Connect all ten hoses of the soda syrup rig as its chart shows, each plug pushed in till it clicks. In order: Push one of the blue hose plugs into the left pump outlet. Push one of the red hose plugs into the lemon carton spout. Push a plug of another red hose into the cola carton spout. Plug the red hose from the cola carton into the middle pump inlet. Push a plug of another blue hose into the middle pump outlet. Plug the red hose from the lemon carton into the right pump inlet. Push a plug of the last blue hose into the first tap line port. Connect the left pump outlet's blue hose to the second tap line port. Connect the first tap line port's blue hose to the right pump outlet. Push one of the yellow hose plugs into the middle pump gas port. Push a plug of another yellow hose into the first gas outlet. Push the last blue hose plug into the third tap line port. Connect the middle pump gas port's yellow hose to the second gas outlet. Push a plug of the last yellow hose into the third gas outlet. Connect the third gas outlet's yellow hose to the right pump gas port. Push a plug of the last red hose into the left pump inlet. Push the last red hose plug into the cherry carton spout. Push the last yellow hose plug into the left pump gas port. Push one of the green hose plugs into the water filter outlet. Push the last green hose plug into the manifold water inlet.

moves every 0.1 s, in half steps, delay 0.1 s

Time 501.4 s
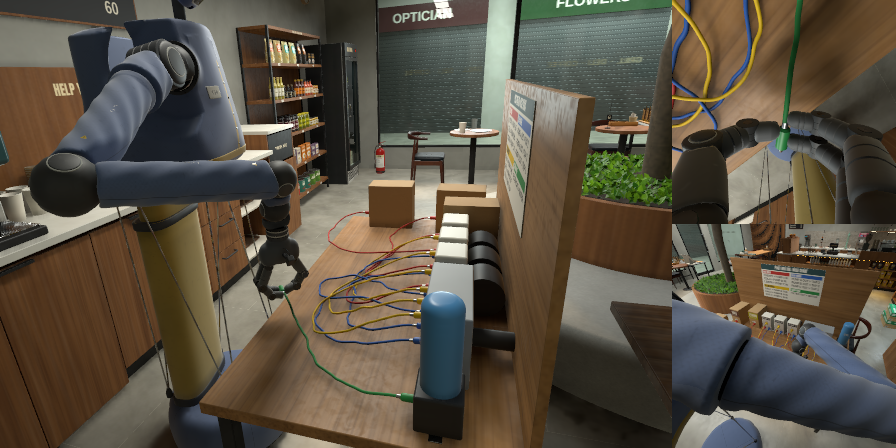C520 R455642503497600508410501456007t500484658i515513660m485515660e371540436

R535484466499538503500e522456485
R542484460499544504500t500509496i500492496m500492496e522456485
R548482454499550504500t500510495m500491496e525454486
R550482451499554504500i500491496e526456488
R551482448499556504500m500490495e526460490
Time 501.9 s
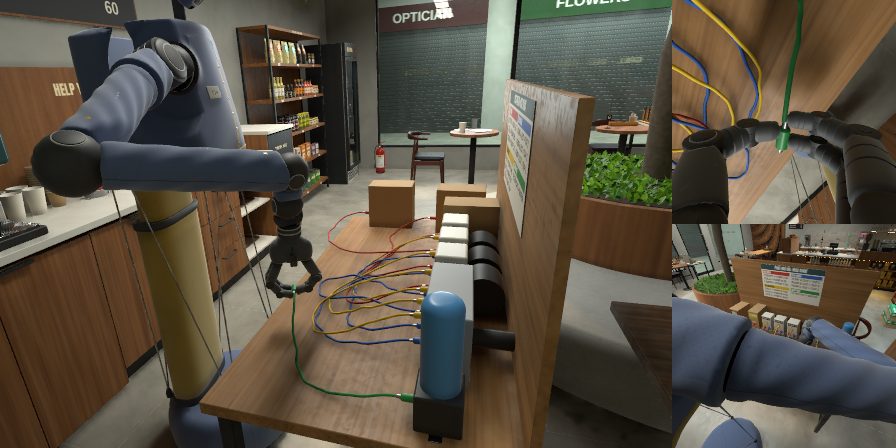C520 R465637494497600508401498490007t500484658i515513660m485515660e378529433

R553482448501556502500e520466492
R553480448501556502500e522474495
R551482448501556504500e522480497
R552482450501556504500e523488499
R552482450499554503500
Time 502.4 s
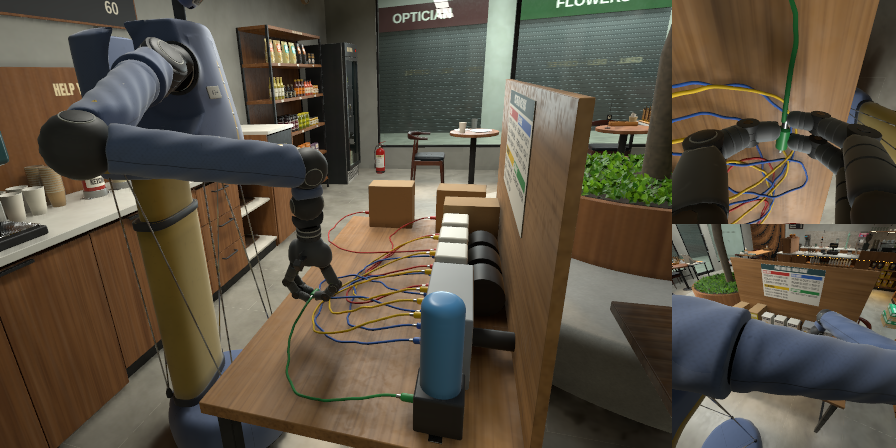C520 R479634480498599511409494540007t500484658i515513660m485515660e385522431

R552482450501554502500
R551484448501556502500e523490501
R551484448501556502500e525486500
R553482450501554502500
R552482450503554501500
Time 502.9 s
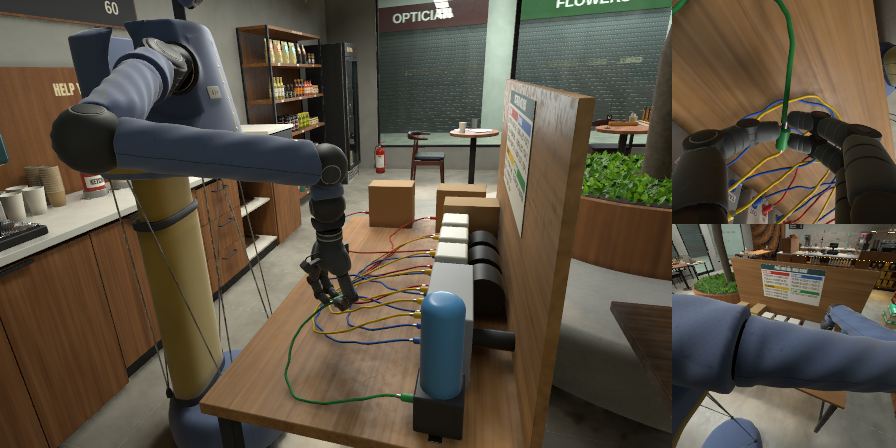C520 R493630466501599513440490579007t500484658i515513660m485515660e391519432

R552482450503556501500
R549482449502556499500e524496503
R550482451502554499500e526490502
R548480454502550499500e526496504
R544484459502546499500
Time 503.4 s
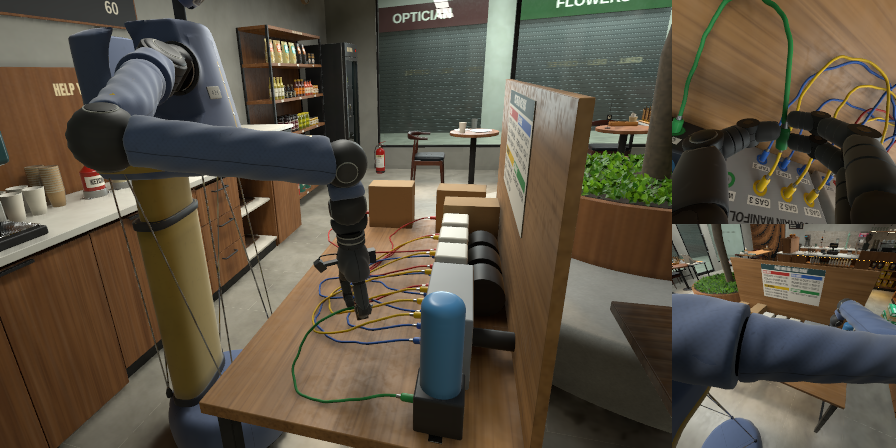C520 R507627453506599514485487598007t500484658i515513660m485515660e397519433

R537490465502538499500
R537498470501532497500
R542514479499522498500
R548528485499514498500
R546536492
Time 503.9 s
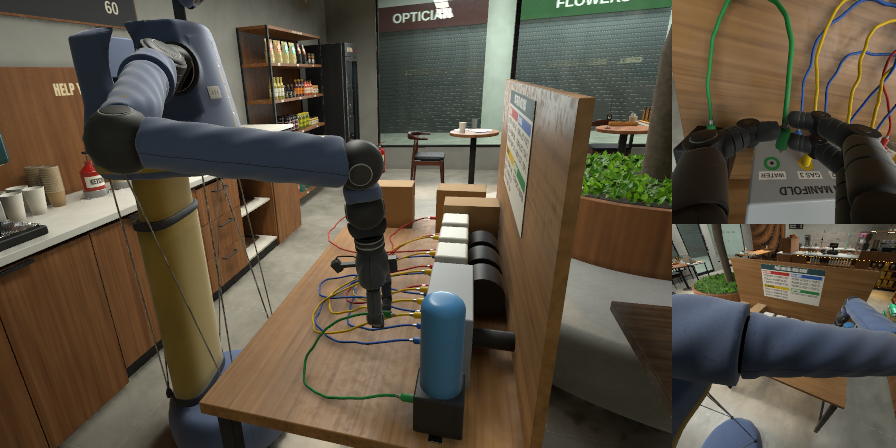C520 R519626444511598514517484597007t500484658i515513660m485515660e403522435

R539534496
R527524498497502499500
R515512500
hold
hold
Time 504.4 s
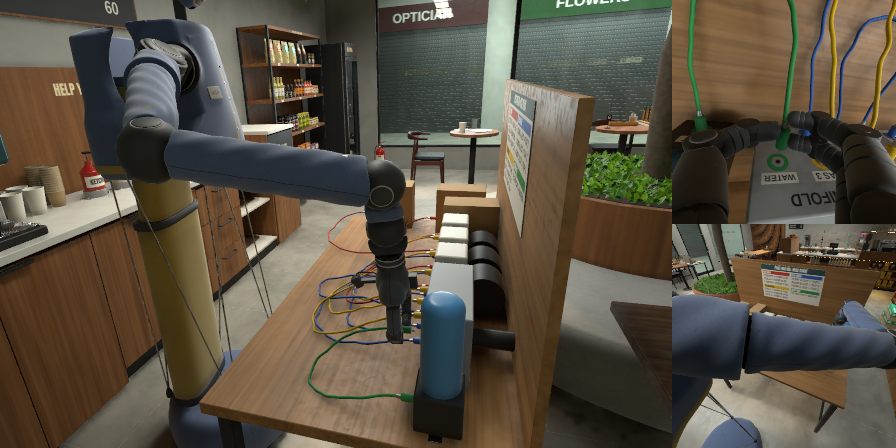C520 R528635442512598514521484597007t500484658i515513660m485515660e412527439

hold
hold
R504496501501500502500t500512493i500489494m500488494
R508496498t500518489i500484491m500483491
R511494495501498502500t500519488i500483490m500483490
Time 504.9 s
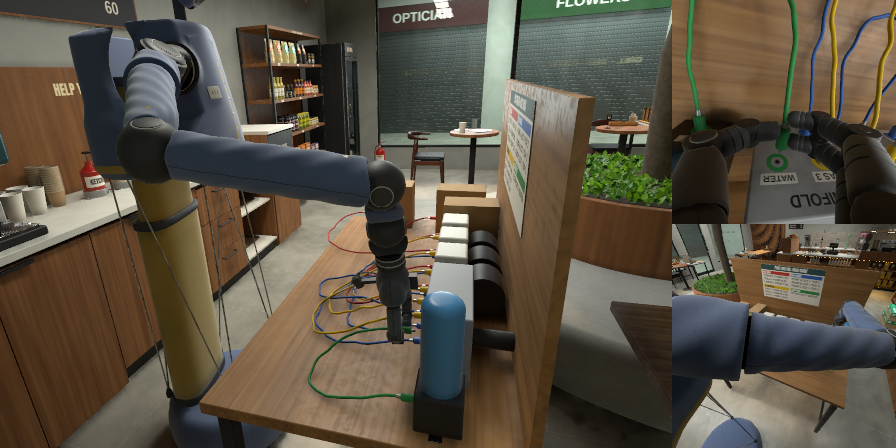C520 R529635442512598514521484597007t500485658i515512660m485515660e413527439

R512492492m500482490
R513494496
R512496498
R508496500500500500500
R508494498502500499500
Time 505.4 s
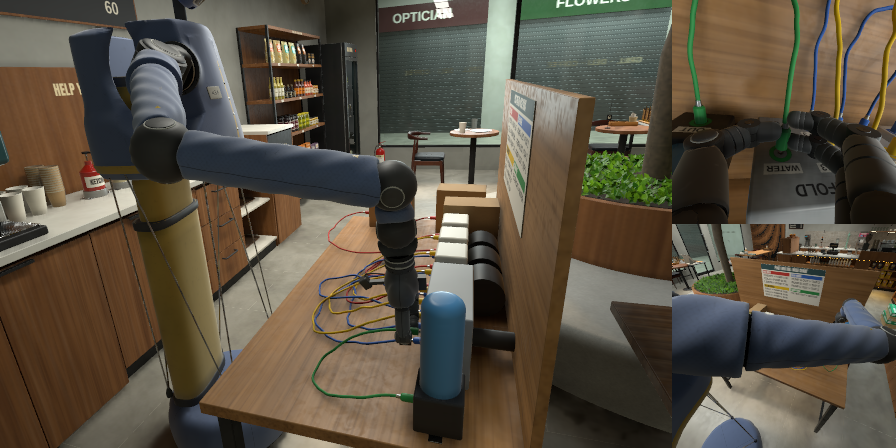C520 R532635440511598514520484597005t500486657i515512660m485515661e418528441

R508494498506500498500
R508494500507500496500
R510496499507500496500
R512496498508500498500
R516494497508500498500e526498511
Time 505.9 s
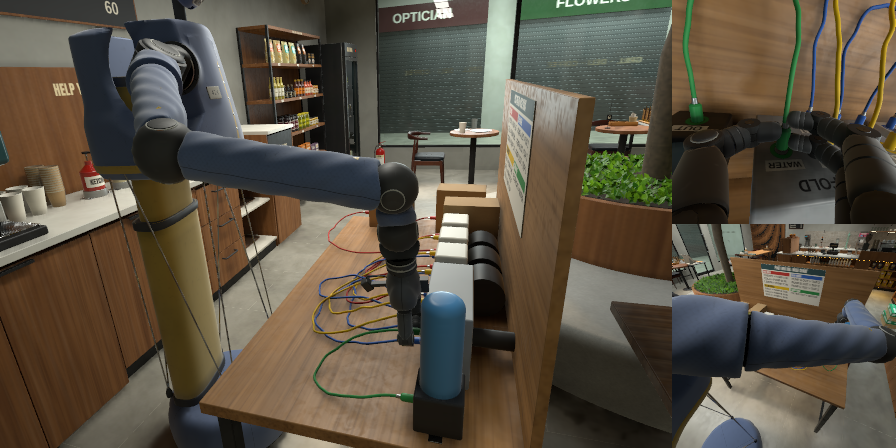C520 R533635440512597519519479596005t500486657i515512660m485515661e418528442

R518494497508500498500e526494511
R516494497508500498500e526492509
R512496498e521496508
Re523496507
hold
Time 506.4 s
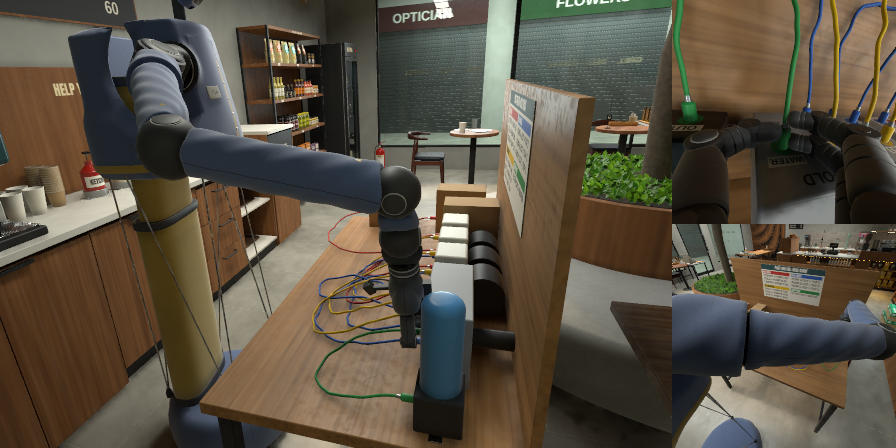C520 R534634439513596525519473594005t500486657i515512660m485515661e420527442

hold
R511496501501502497500
R507496502t500511493i500489493m500488492
R504496501502500499500t500499499i500501498m500499497
R503496501t500490503i500510500m500507499
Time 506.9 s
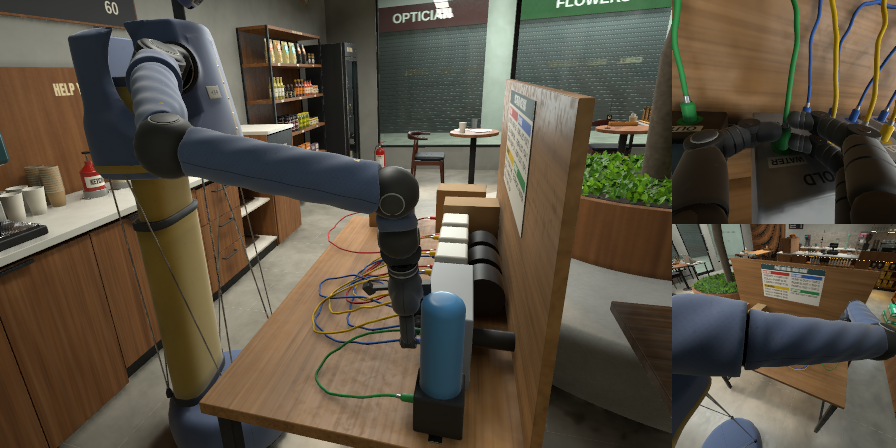C520 R534634439514596525520472594006t500486657i515512660m485515661e419526442

Rt500488503i500511500m500508499
R499494504t500489503i500510500m500508500
Rt500496500i500504500m500507501
hold
Rt500501499
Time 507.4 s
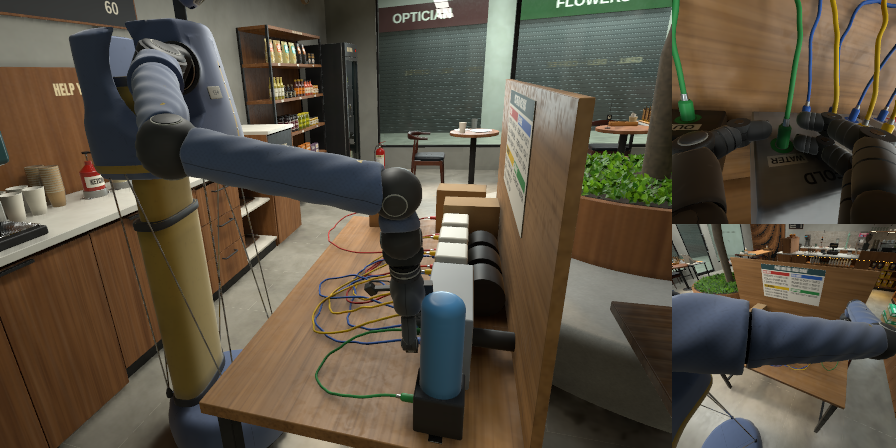C520 R535635439514596526519472594028t500474659i515524660m485524660e420526442

Rt500501500
Rm500498500
hold
R497496503
R494496502
Rm500499500
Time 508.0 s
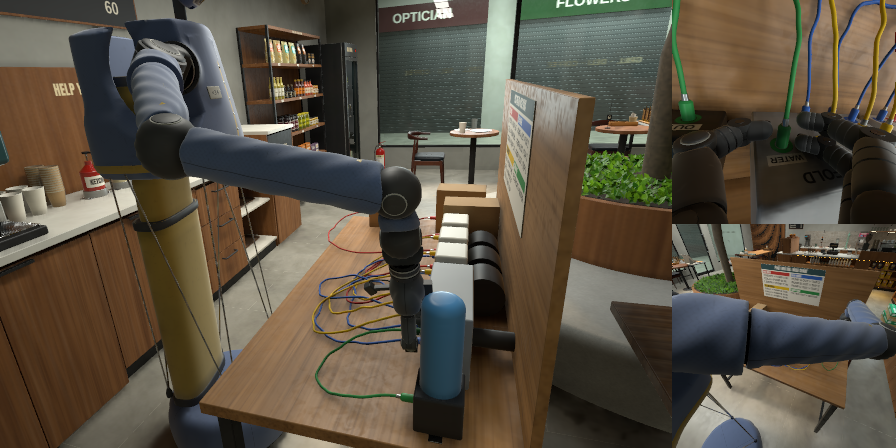C520 R535634439514596526519472594027t500475659i515524660m485524660e420526442

hold
hold
R496490501t500491500i500509500m500509500
R492480500t500487504i500517509m500517509
R482466497t500484511i500517512m500517512e495480491
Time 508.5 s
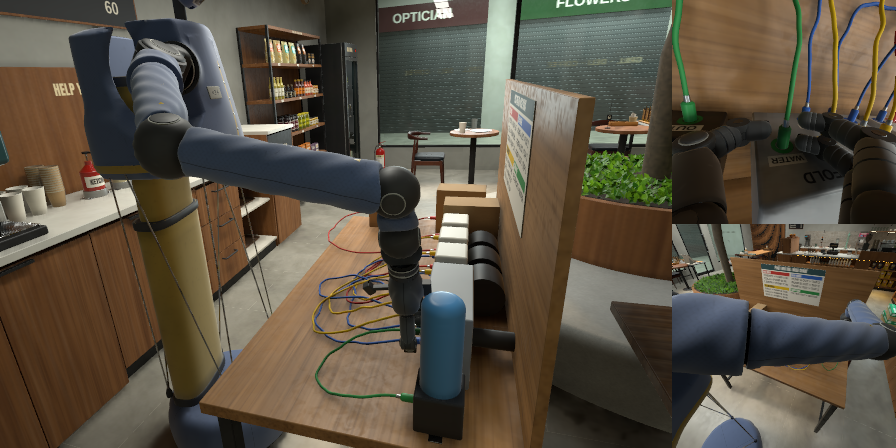C520 R534634439514596526519472594034t500471659i515528660m485527660e419526441

R472454498m500512510e482464483
R454448502e461462476
R438448511t500498502i500501501
R435452527498500501500
R443458545496500499500
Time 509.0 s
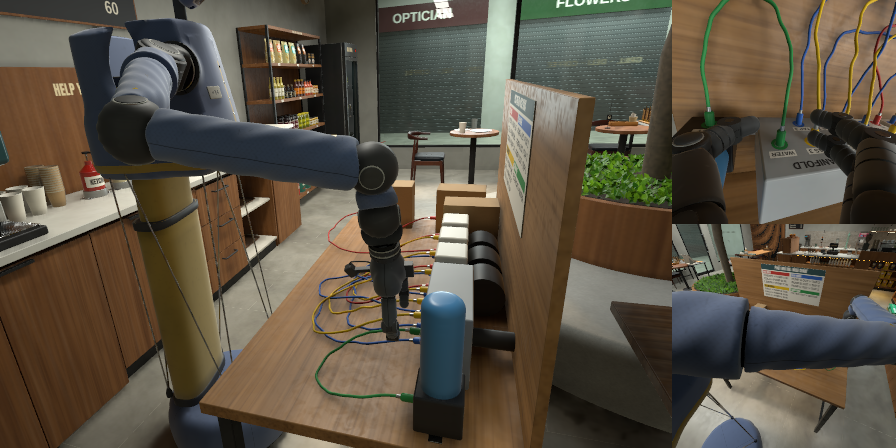C520 R524622439514596525519473594063t500457670i515542672m485543672e408517435

R452464569494502500500
R458468588494504500500
R460466607491504499500t500499500
R455464617489502499500
R450462622489502499500
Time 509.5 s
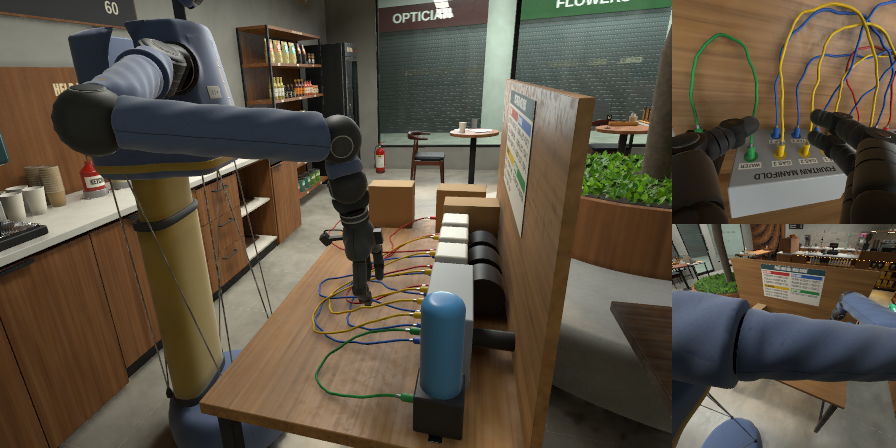C520 R512614460516597517522480596064t500456670i515542672m485543672e394512431

R451462624489504499500
R453462624489504499500
R452464622489504499500e520500504
R453464619489504499500
R456464614489504499500
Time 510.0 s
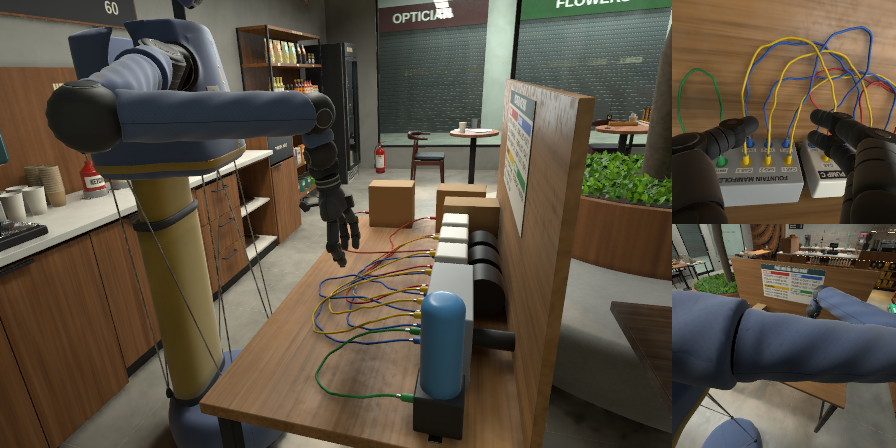C520 R499605490519598505525490596064t500456670i515542672m485543672e392510430

R466472592492502500500
R475480567494502502500e543504512
R481484552495502504500e542484506
R480484550494500502500e546464507
R480484550494500502500e545456505
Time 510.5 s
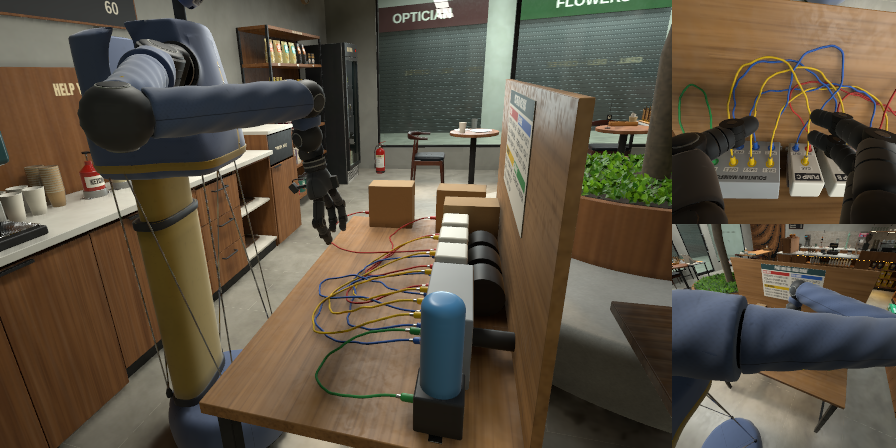C520 R492599510519598498528497596064t500456670i515542672m485543672e404511433

R483484545496502501500e539458505
R487488533498502501500e526468504
R491492519498500501500e511484501
Re503494501
hold
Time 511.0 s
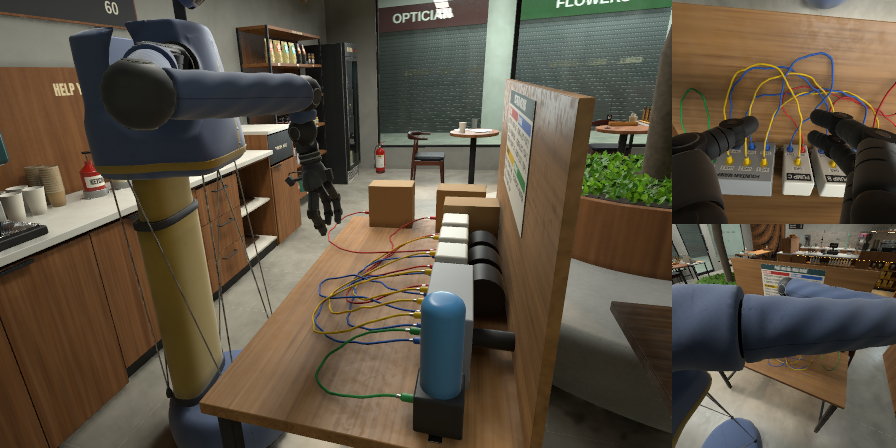C520 R488597518520598494528500596064t500456670i515542672m485543672e414502434

R497498503
hold
hold
hold
hold
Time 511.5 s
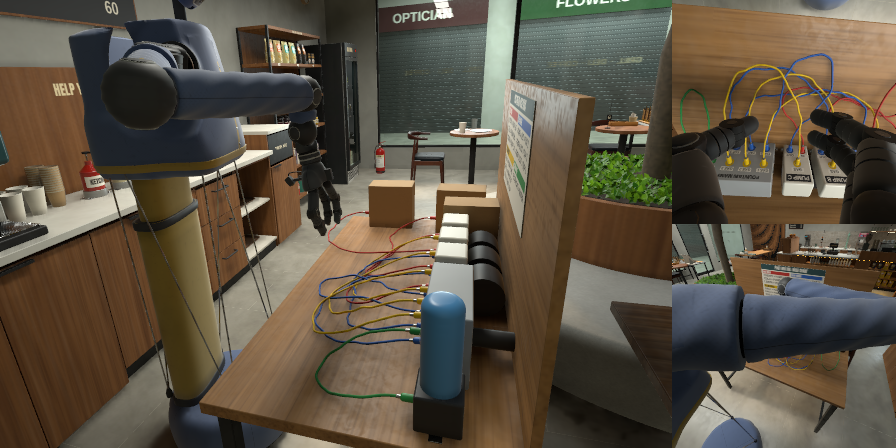C520 R488597518519598495528500596064t500456670i515542672m485543672e414502435

R499496503
hold
hold
hold
hold
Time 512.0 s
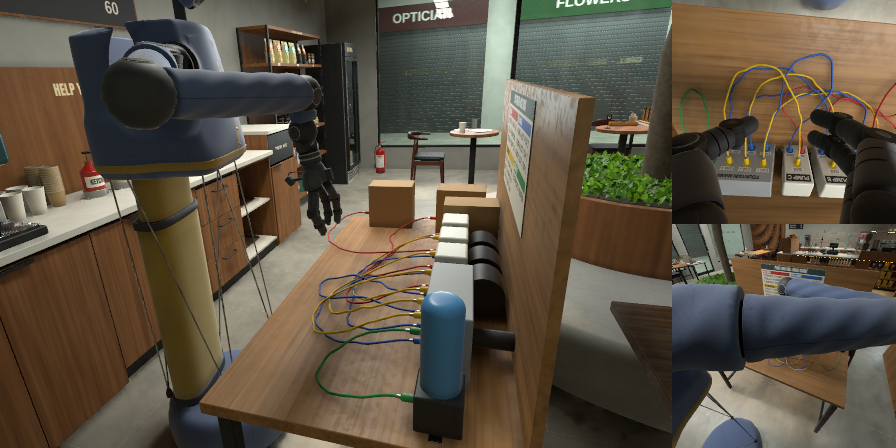C520 R488597518519598495528500596064t500456670i515542672m485543672e414502435

done
